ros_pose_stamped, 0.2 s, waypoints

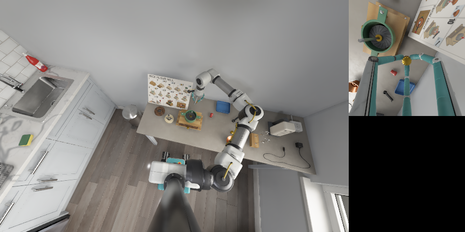R 601 -126 177, 0 0 -100, 97 -25 0, 21, tips 0 -17 198, 14 8 199, -15 9 199. Base. Camera 43 -1 1075, 40 5 -91, 11 -99 0
pose: {position: {x: 0.6010, y: -0.1261, z: 0.1770}, orientation: {x: 0.792, y: 0.611, z: 0.001, w: 0.001}}
gripper: {position: 0.0208}
thumb: {thumb_x: 0.0000, thumb_y: -0.0167, thumb_z: 0.1981}
index: {index_x: 0.0136, index_y: 0.0082, index_z: 0.1985}
middle: {middle_x: -0.0153, middle_y: 0.0091, middle_z: 0.1988}
base: {forward: 0.0000, left: 0.0000, turn_left: 0.000}

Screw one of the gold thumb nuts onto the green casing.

pose: {position: {x: 0.5576, y: -0.0818, z: 0.1978}, orientation: {x: 0.651, y: 0.759, z: -0.002, w: -0.002}}
gripper: {position: 0.0058}
thumb: {thumb_x: 0.0000, thumb_y: 0.0021, thumb_z: 0.1914}
index: {index_x: -0.0113, index_y: -0.0067, index_z: 0.1867}
middle: {middle_x: 0.0106, middle_y: -0.0068, middle_z: 0.1869}
base: {forward: -0.0001, left: 0.0000, turn_left: 0.000}
